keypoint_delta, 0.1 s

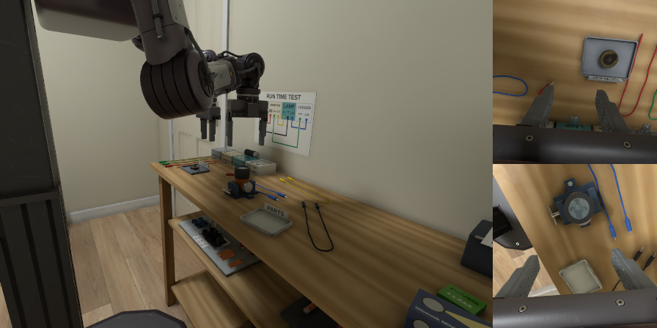R 4 131 718, 0 100 0, 94 0 35, 90. L -146 164 963, 0 100 0, -63 0 78, 52. Base. Camera 1117, 1 27 96, 100 -4 0

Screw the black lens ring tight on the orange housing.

done
